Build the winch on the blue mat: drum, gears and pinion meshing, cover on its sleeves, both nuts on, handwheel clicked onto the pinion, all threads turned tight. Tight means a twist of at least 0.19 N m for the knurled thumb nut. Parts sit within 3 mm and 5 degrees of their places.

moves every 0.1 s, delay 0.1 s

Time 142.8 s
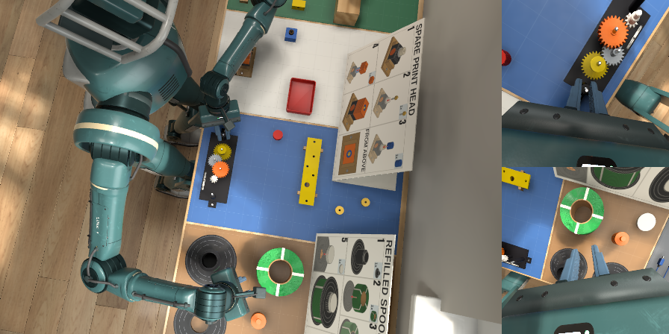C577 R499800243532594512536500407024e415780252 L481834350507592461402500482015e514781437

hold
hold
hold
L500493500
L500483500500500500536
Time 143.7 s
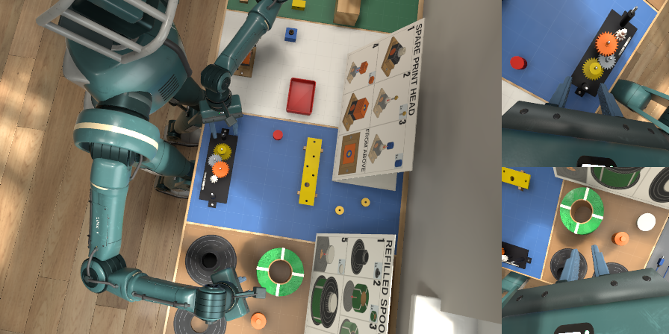C577 R499800243532594512536500407024e415780252 L483821350506592461401500483054e516776436

L548499488500507500500
L551501487500507500500
L551501487500507500500e504487501
L551502487500507500500e504489497
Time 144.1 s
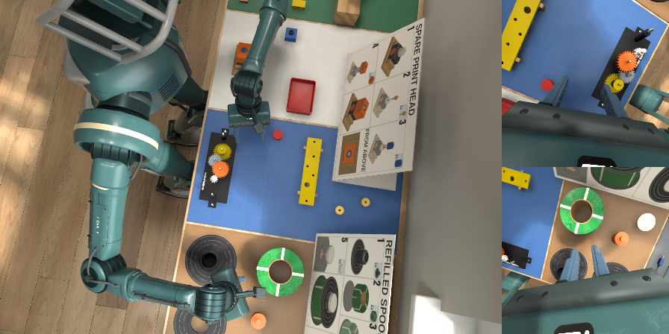C577 R499800243532594512536500407024e415780252 L503820344502592461400500493062e519769439

L550502487499508500500
L550502487499508500500
L550501487500507499500
L550502488500507499500
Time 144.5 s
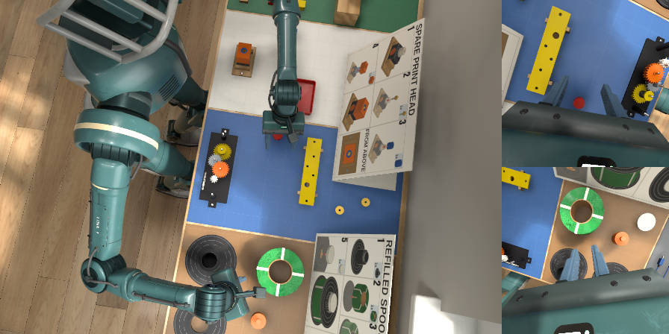C577 R499800243532594512536500407024e415780252 L525821338497592461400499504062e520766436

L548505488500507499500
L544509490500507499500
L532514492500505500500
L517519496
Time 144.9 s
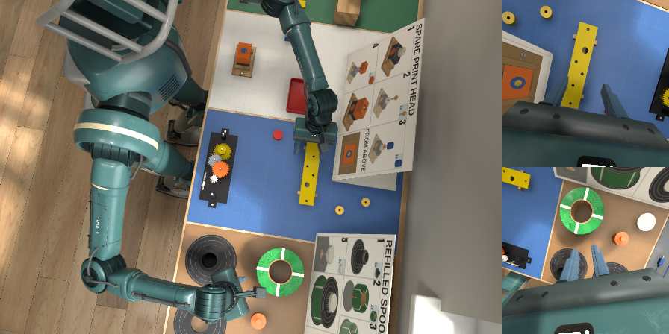C577 R499800243532594512536500407024e415780252 L544824333494592462401499514062e520765426

L506518499500501499500
L502511500
L500505500
hold
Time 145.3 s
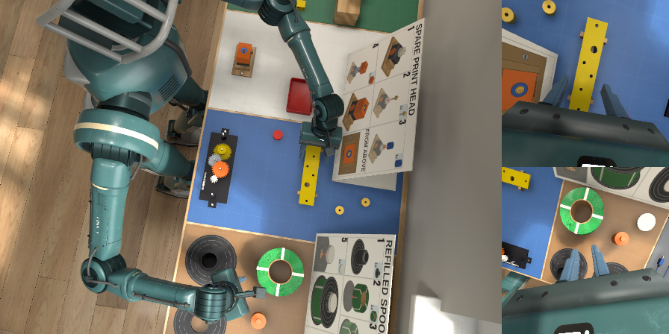C577 R499800243532594512536500407024e415780252 L547830333493592462401500516062e518768421

hold
hold
hold
L499508499
L499516498
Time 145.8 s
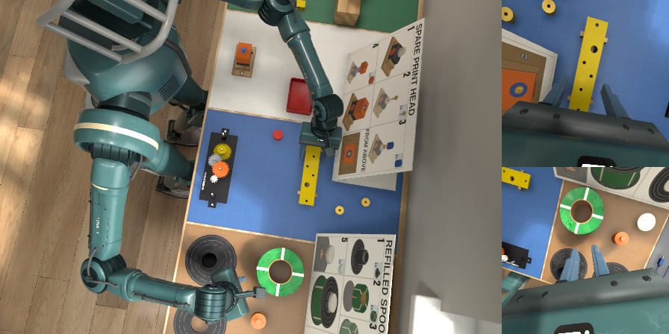C577 R499800243532594512536500407024e415780252 L547830333494592462401500516062e518768421

L499520499
L500519500
L500514500
L500507500
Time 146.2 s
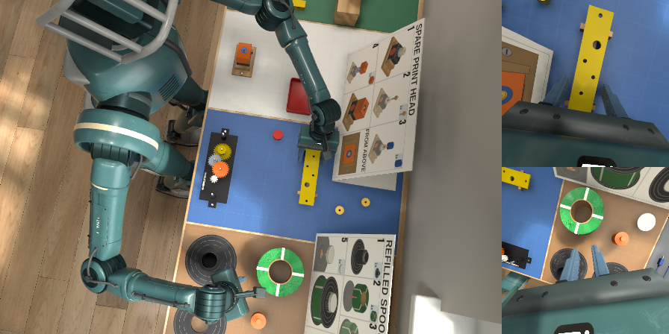C577 R499800243532594512536500407024e415780252 L547838332494592462401500516062e517772419

L500503500
hold
hold
L500499500499500500472
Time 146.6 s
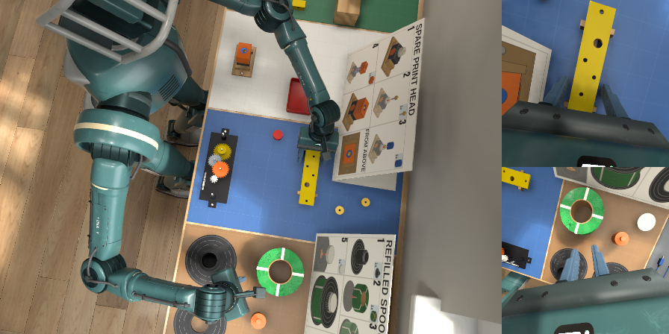C577 R499800243532594512536500407024e415780252 L547839332494592462401500516062e516773419

hold
hold
hold
hold
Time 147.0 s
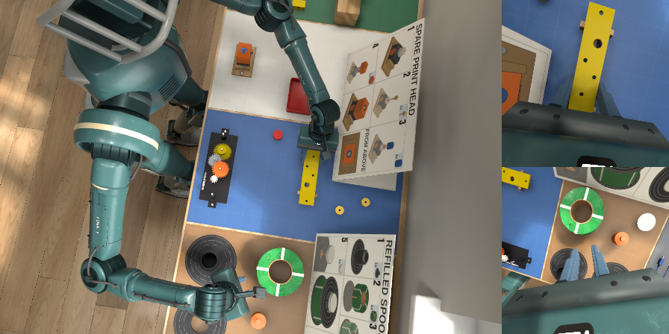C577 R499800243532594512536500407024e415780252 L547839332494592461401500516044e516773419

hold
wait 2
L497489500
L493477501
L486464501
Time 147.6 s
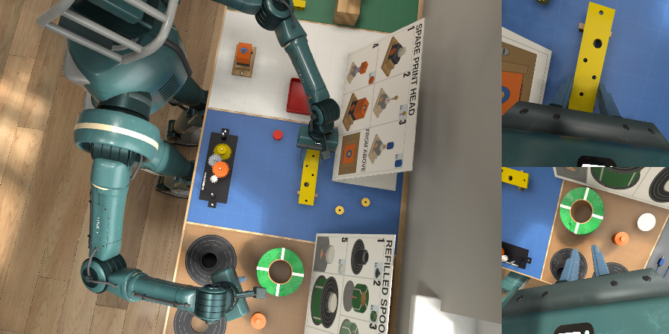C577 R499800243532594512536500407024e415780252 L546836332494592461401500516043e517772420

L478459501
L465469501
L453484501
L446496501
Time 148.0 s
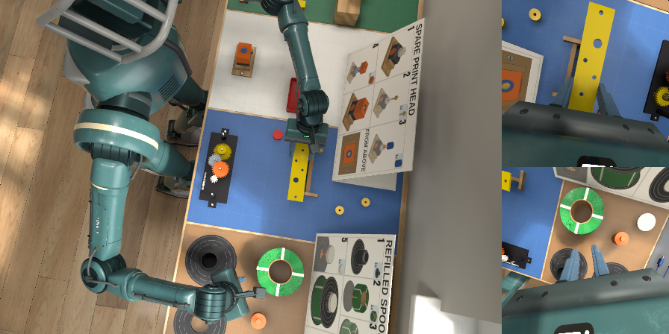C577 R499800243532594512536500407024e415780252 L534822333494592461401500516043e520766427

L444501501
L444503501
L445502500
L445502500
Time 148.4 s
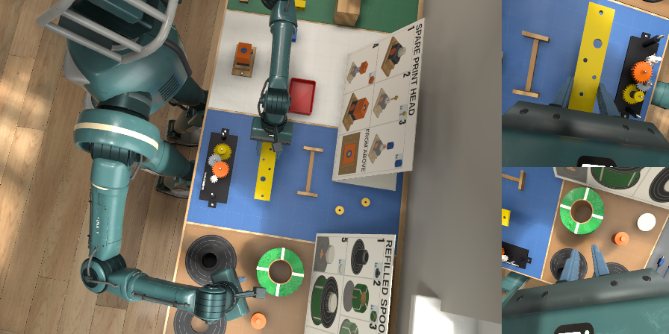C577 R499800243532594512536500407024e415780252 L511822334494592461401500516043e520767431

L447503500
L458505500501500500500
L471507500
L486507500
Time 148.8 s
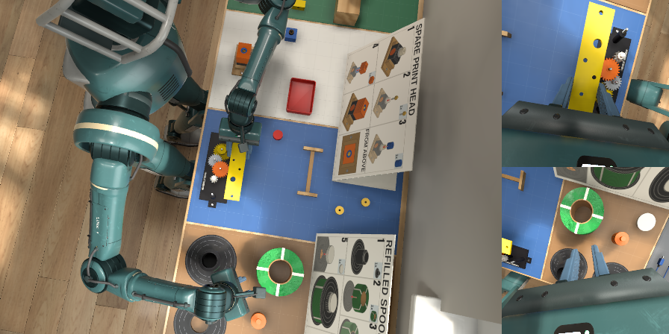C577 R499800243532594512536500407024e415780252 L491824334494592461401500516043e519770427

L495506501
hold
hold
hold
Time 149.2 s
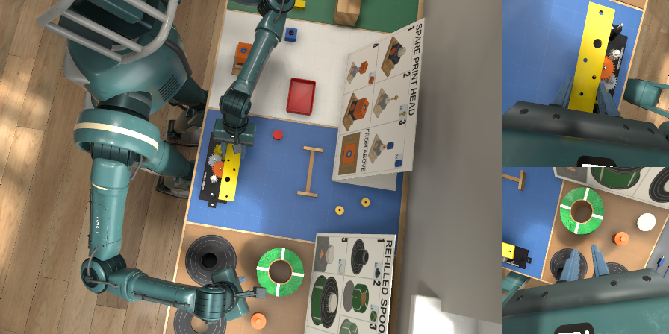C577 R499800243532594512536500407024e415780252 L488826334494592461401500516043e518772426

L501500500
hold
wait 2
L490500502
L481501503500501500500
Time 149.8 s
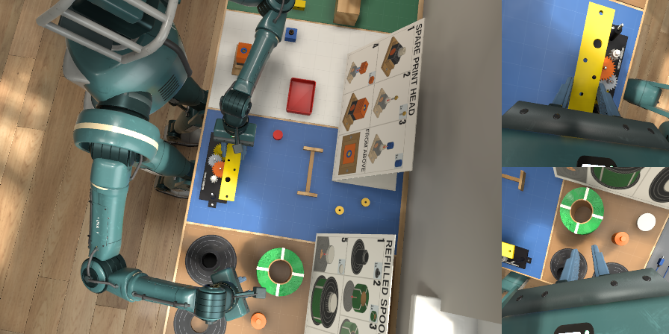C577 R499800243532594512536500407024e415780252 L488826334494592461401500516043e518772426

L477501504
L480501504
L486501503
L493501501
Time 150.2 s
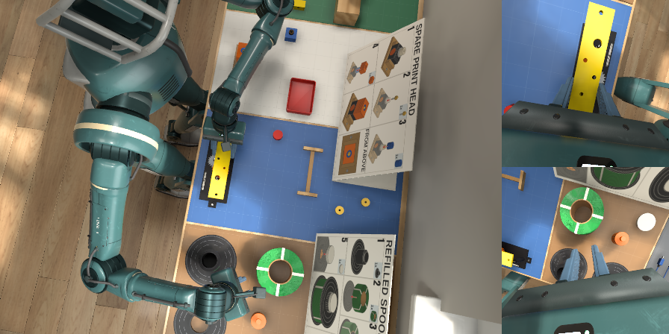C577 R499800243532594512536500407024e415780252 L480826336494592461401500517043e517773425

L497500500
hold
hold
hold
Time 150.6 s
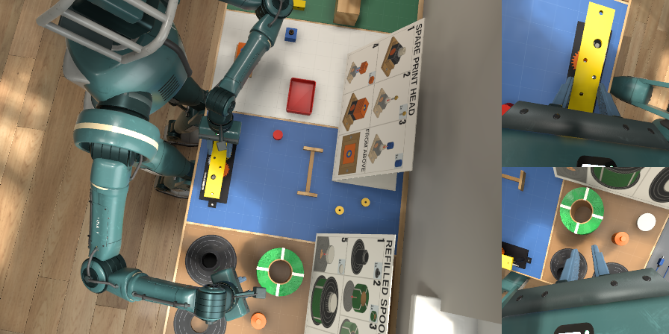C577 R499800243532594512536500407024e415780252 L478826336494592461401500517043e517774424

hold
L501501501500501500500
L501502501
L501504501
L500506500
L500506500
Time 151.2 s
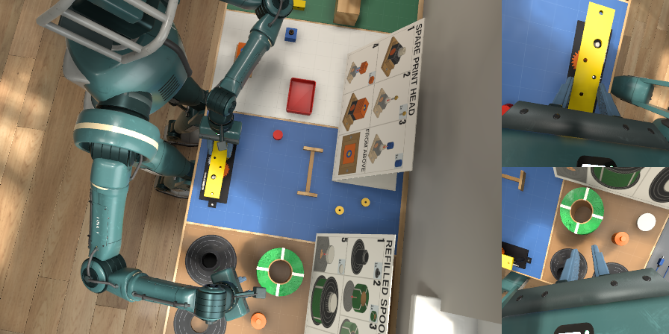C577 R499800243532594512536500407024e415780252 L478827336493592461402500517043e517774424

L500500500
hold
hold
hold
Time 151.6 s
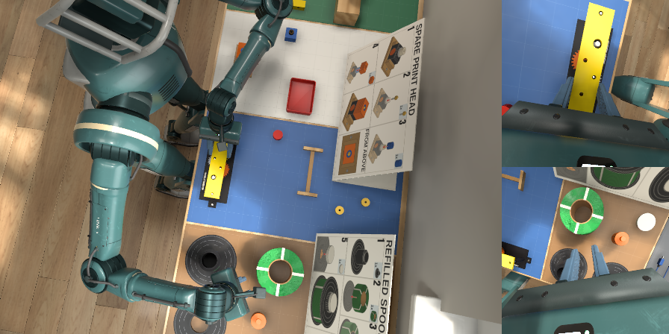C577 R499800243532594512536500407024e415780252 L478828336493592462402500517043e517775424

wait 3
L500501499
L500502498
hold
hold
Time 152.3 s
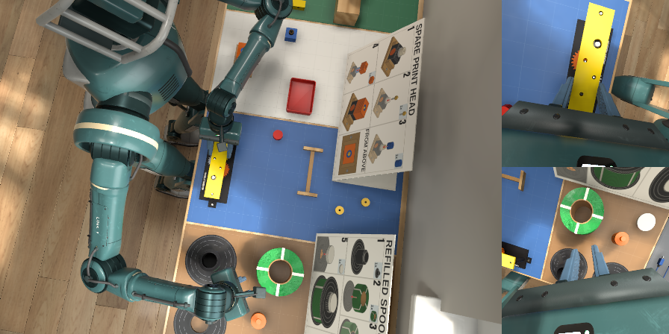C577 R499800243532594512536500407024e415780252 L478828336493592462402500517043e516775424

L500502500
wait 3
L500505500
L500507500
L500509500
L500509500
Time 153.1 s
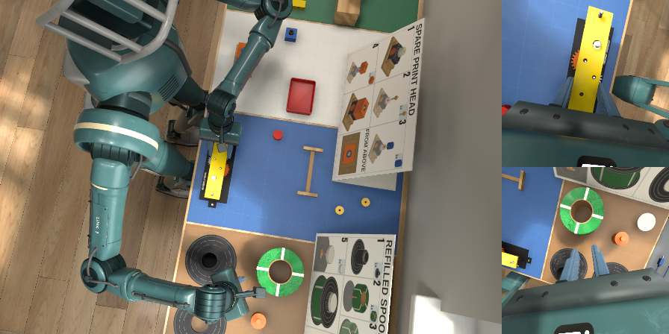C577 R499800243532594512536500407024e415780252 L478829336493592462402500517043e516775424

L500500500500500500500
hold
hold
hold
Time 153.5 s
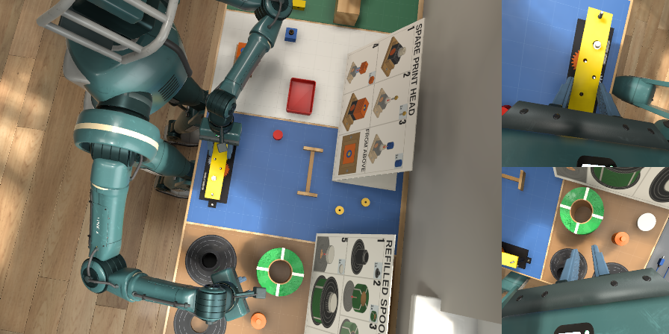C577 R499800243532594512536500407024e415780252 L478829336493592462402500517043e516775424

hold
hold
hold
L500501501
hold
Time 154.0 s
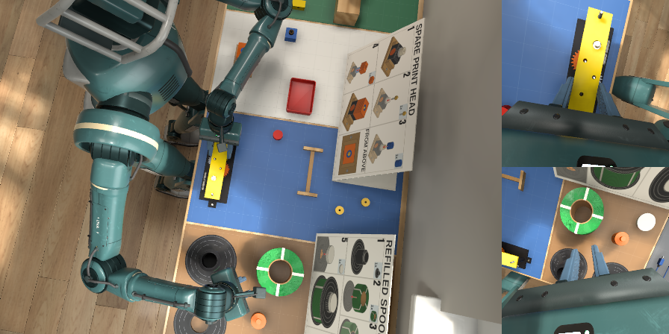C577 R499800243532594512536500407024e415780252 L478829336493592462402500517043e516775424

L500502502
hold
hold
L500501500
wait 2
L500502500
L500504500
L500507500
L500500500
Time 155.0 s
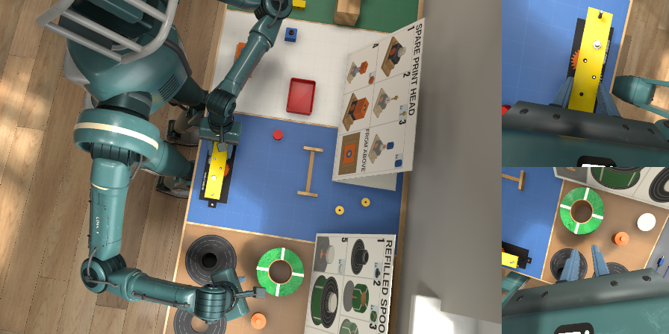C577 R499800243532594512536500407024e415780252 L478829336493592462402500517043e516775424

hold
hold
hold
hold
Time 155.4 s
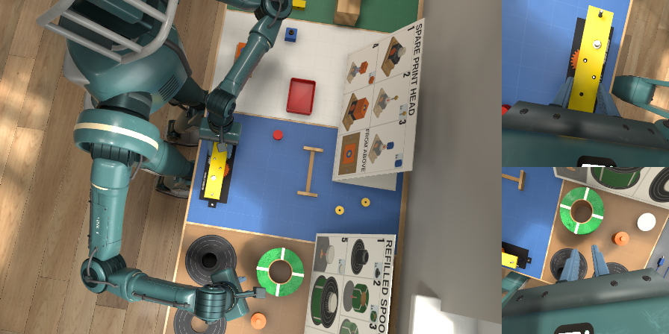C577 R499800243532594512536500407024e415780252 L478829336493592462401500517043e516775424

hold
L501501500
L502502499
hold
L502502499
hold
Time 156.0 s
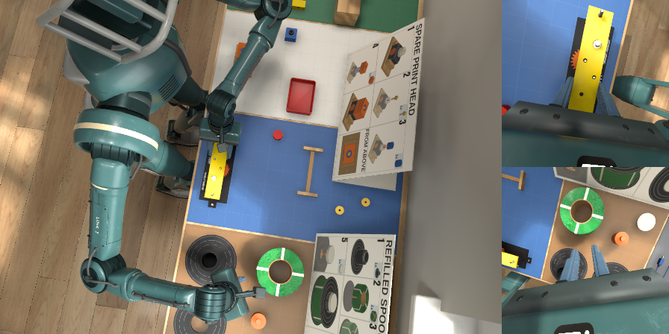C577 R499800243532594512536500407024e415780252 L478829336493592462401500517043e516775424

hold
L502501500
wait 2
L502502500
L502504500
L502506500
L502508500
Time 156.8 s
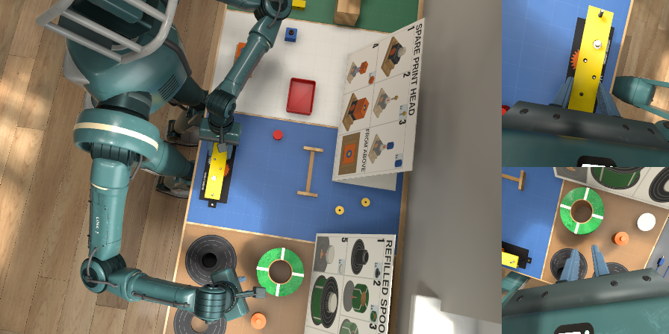C577 R499800243532594512536500407024e415780252 L478830336493592461401500517043e516776424

L502509500
hold
L500500500500500500500
hold
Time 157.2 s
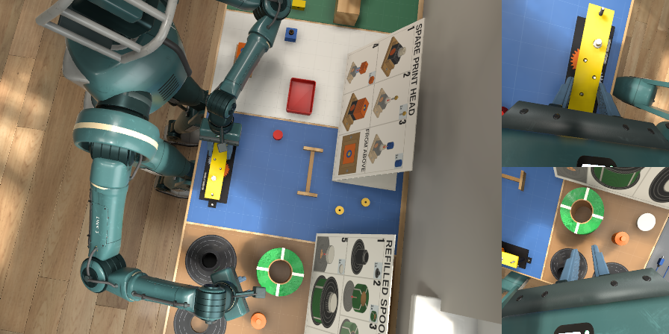C577 R499800243532594512536500407024e415780252 L478831336493592461401500517043e516777425

hold
hold
hold
L500500499500500500508
L500501499500499500500
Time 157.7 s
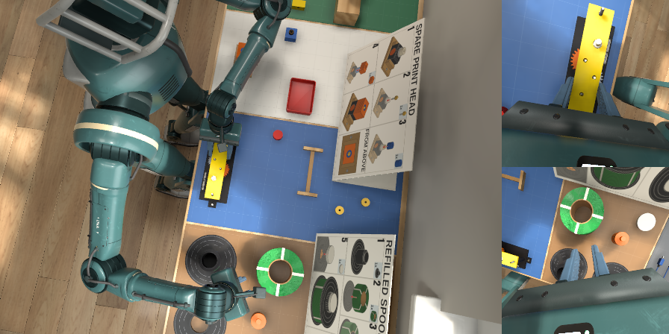C577 R499800243532594512536500407024e415780252 L478831336493592461401500517043e516777425

L500501499500498500500
L500501499500498500500
L500501500500498500500
L500501500500499500500
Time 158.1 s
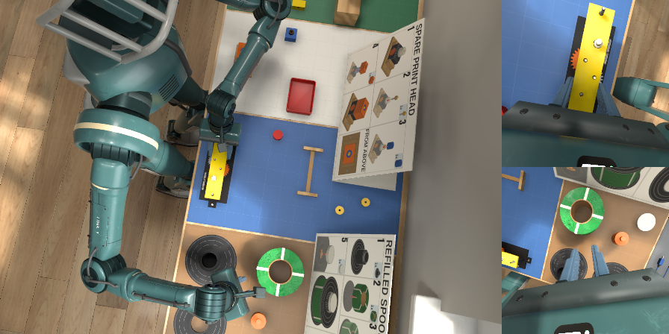C577 R499800243532594512536500407024e415780252 L478831336493592461401500516044e515777425

L500501501500500500500
L500501500500502500500
L500501499500503500500
L501501499501503500500
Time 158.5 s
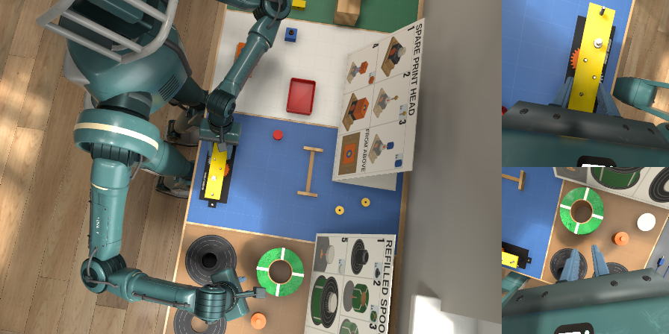C577 R499800243532594512536500407024e415780252 L478831336493592460401500516044e515777425

L501501499500503500500
L502501499
L502501500500501500500
L502501501500499499500
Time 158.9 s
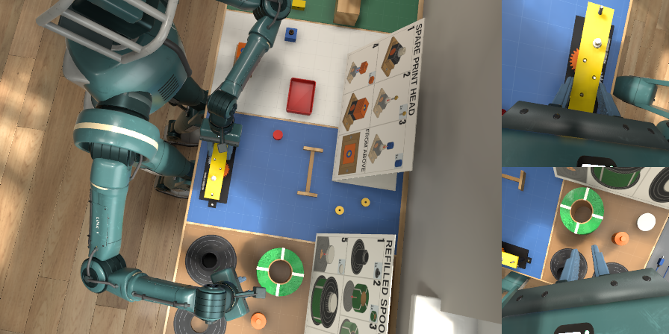C577 R499800243532594512536500407024e415780252 L478832336492592461402499519044e516777425

L501501501500498499500
L500502500
L499502500500498500500
L500502500500499500500
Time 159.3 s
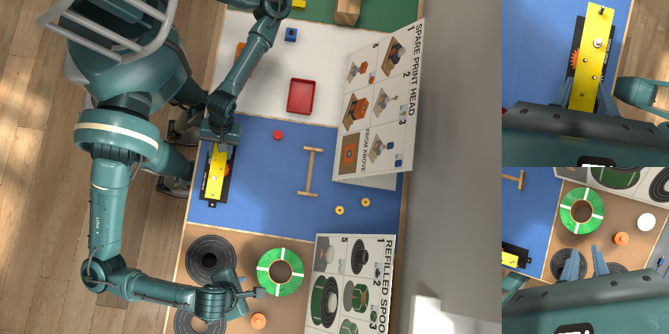C577 R499800243532594512536500407024e415780252 L478832336493592460402500517044e515777425

hold
L501501500
hold
hold
R509502507500500499520 L500501500501500500510
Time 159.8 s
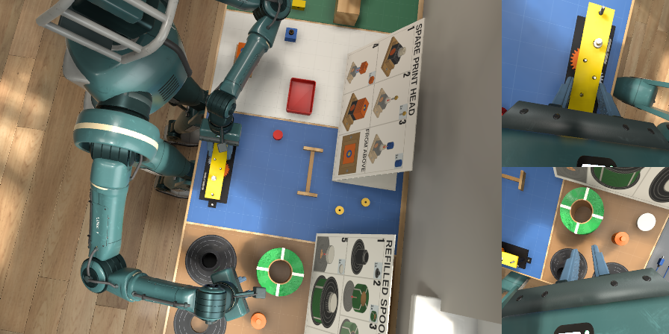C577 R499800243532594512536500407024e415780252 L478832336493592460401500517043e515777425

R519505515501501498500 L500500500
R531508524501501497500 L500490500500500500500
R538510530501501497500 L501478501
R542511534501502496500 L507471507500498500500
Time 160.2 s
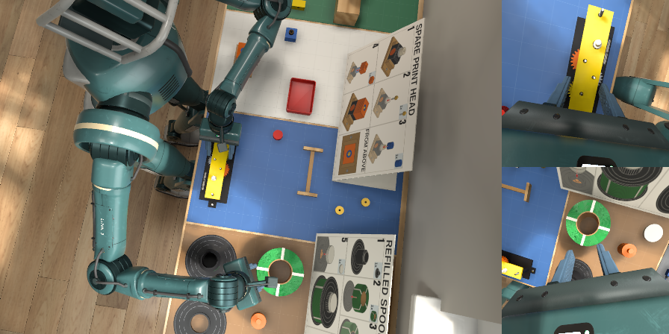C577 R508803251535593513535500406044e419780251 L478829336493592461401500517053e516777425

R543512535501502496500 L514471516500495500500
R544512536501502496500 L523477528500491500500
R544511535502502495500 L530485537501488501500
R544511535502501495500 L533489541501487501500
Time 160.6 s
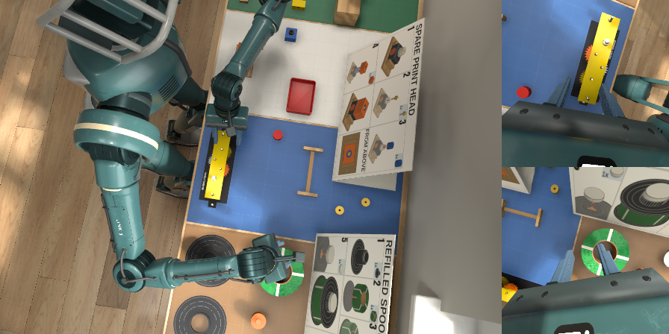C577 R526808266540591513532500405044e433784253 L486818345497592460400500507053e519770433

R543512535501501496500e539522525 L534489542501487500500
R543512535501502496500e539525532 L534489542501487500500
R543512536501502496500e538523536 L534489541501486500500
R543512535501502496500e536518537 L533490541501486500500
